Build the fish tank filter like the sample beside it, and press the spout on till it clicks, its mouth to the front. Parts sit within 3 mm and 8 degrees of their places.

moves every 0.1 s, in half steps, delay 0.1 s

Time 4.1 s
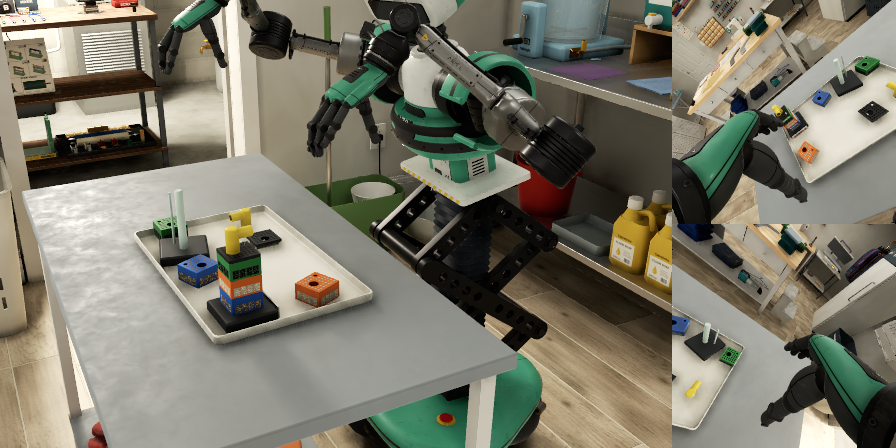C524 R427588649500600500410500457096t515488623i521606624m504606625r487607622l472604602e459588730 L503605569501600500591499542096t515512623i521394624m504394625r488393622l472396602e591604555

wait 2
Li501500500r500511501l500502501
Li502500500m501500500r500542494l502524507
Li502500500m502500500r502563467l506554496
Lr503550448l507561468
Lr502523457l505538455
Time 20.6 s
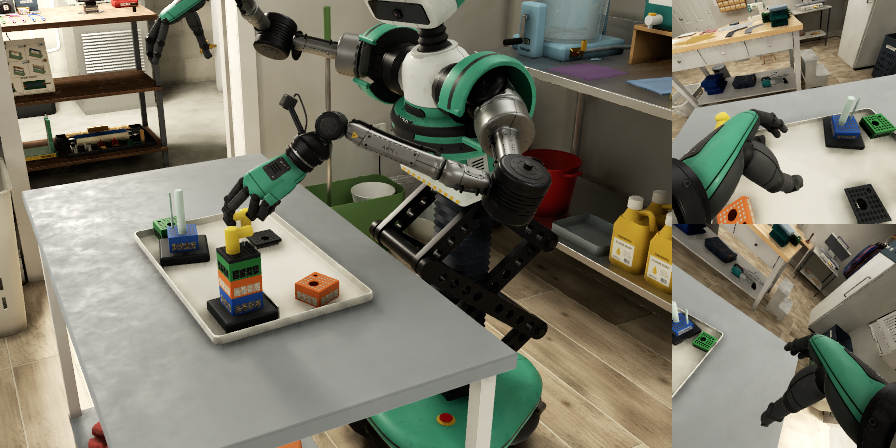C524 R415588673500600500410500457096t515488623i521606624m504606625r487607622l472604602e461591747 L464639570471589535577501564071t515497624i524410625m506410625r490459566l479461560e578621556

L596526445498484497500
L593528447496484495500
L579536452496482495500
L560546464499484496500
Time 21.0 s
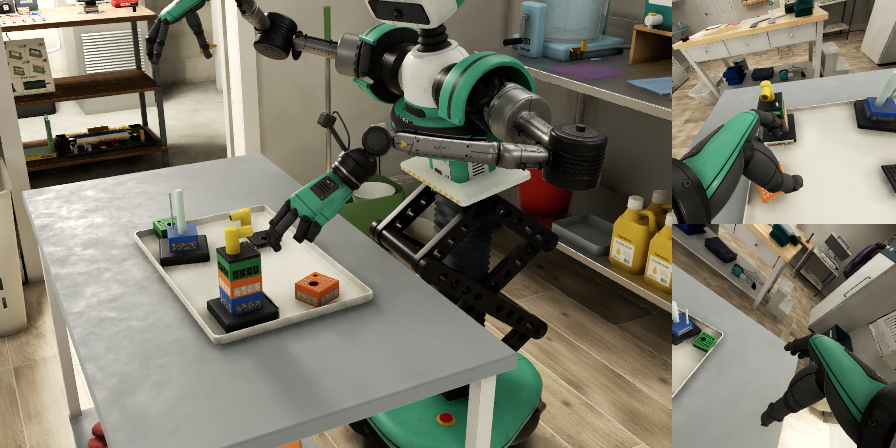C524 R416588672500600500410500457096t515488623i521606624m504606625r487607622l472604602e461591747 L483644558469590529569501572071t515497624i524410625m506410625r490459566l479461560e601605558

L535544480499488496500
L512536493
L502520499499496498500
hold
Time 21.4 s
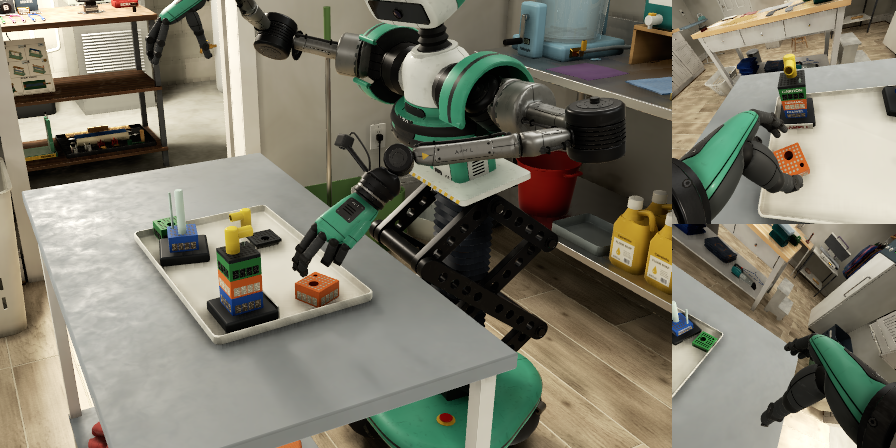C524 R415588673500600500410500457096t515488623i521606624m504606625r487607622l472604602e461591747 L491654553469591525562500578071t515497624i524410625m506410625r490459566l479461560e607597561

L500500500
hold
L500500500
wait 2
L500482500
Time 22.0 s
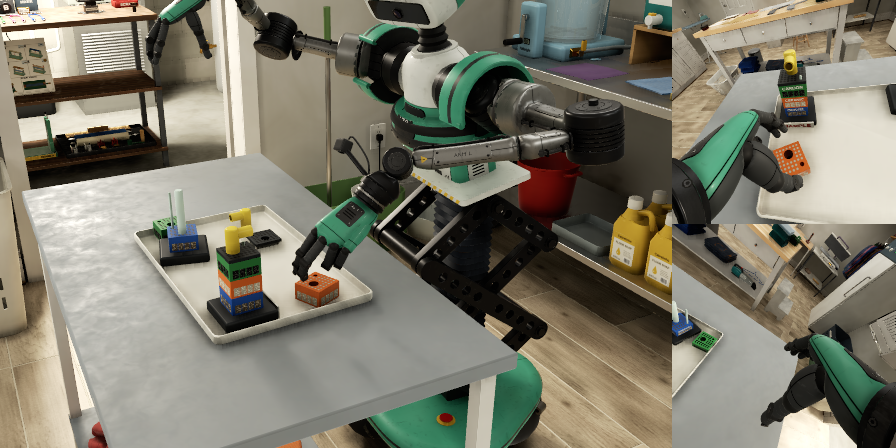C524 R415588672500600500410500457096t515488623i521606624m504606625r487607622l472604602e461591747 L491654553468592525562500579071t515497624i524410625m506410625r490459566l479461560e606598561

L500462500
L500438500
L501422502
L501408502
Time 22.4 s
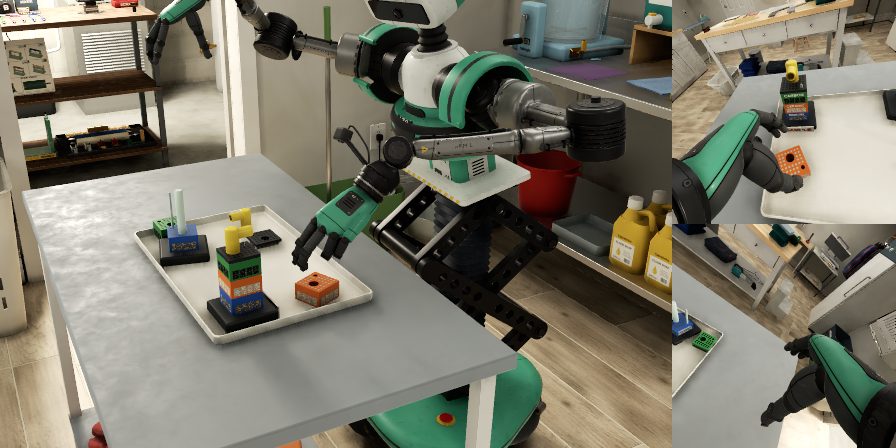C524 R415588672500600500410500457096t515488623i521606624m504606625r487607622l472604602e461591747 L491647553468592525562500579071t515497624i524410625m506410625r490459566l479461560e607596561

L502404499
L502412499
L501424502
L501446502
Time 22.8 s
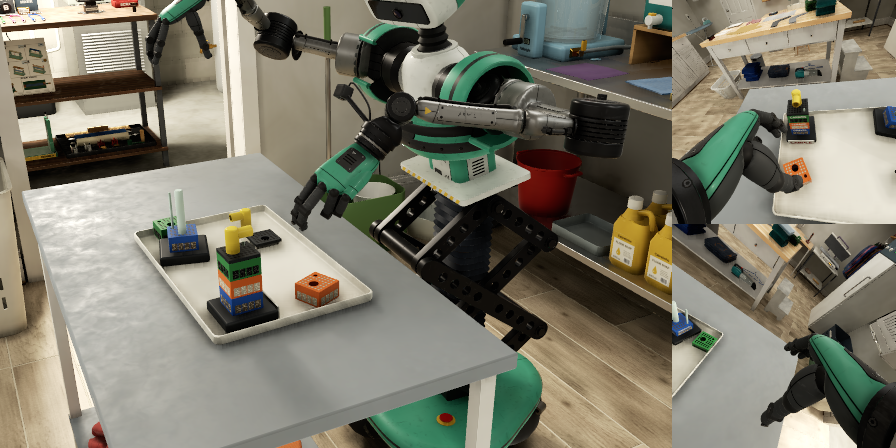C524 R416588673500600500410500457096t515488623i521606624m504606625r487607622l472604602e461591747 L491628553468592525562500579071t515497624i524410625m506410625r490459566l479461560e607596561

L500466500
L500484500
hold
hold
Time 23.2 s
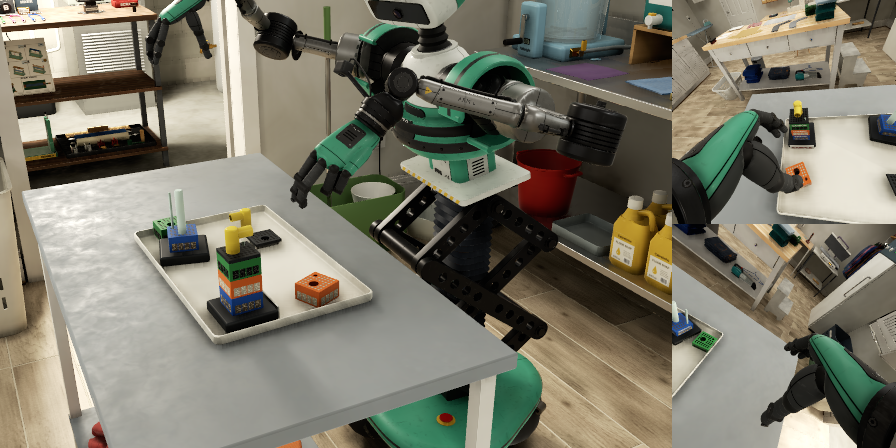C524 R415588673500600500410500457096t515488623i521606624m504606625r487607622l472604602e461591747 L491620553469592525562500579071t515497624i524410625m506410625r490459566l479461560e605599560

hold
B500505500
B501514500
B501525499
B502535499
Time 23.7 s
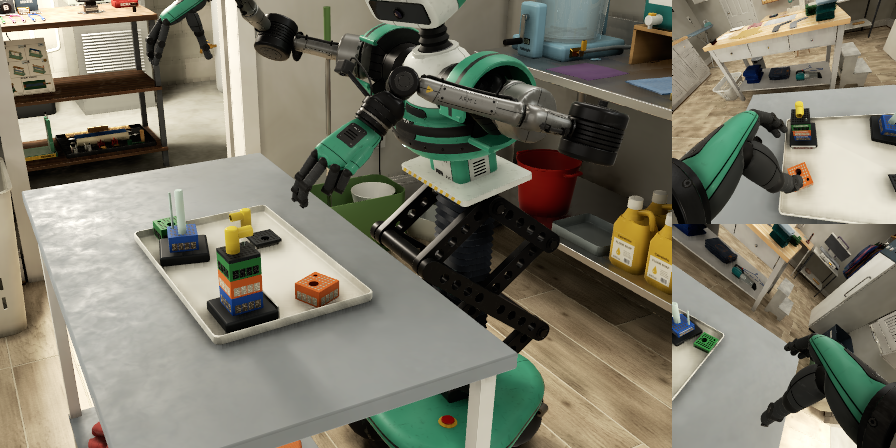C524 R417589669500600500410500457096t515488623i521606624m504606625r487607622l472604602e463591742 L493620549469592524562500579071t515497624i524410625m506410625r490459566l479461560e607599555

B502543500
B502550500
B502556499
B503560499
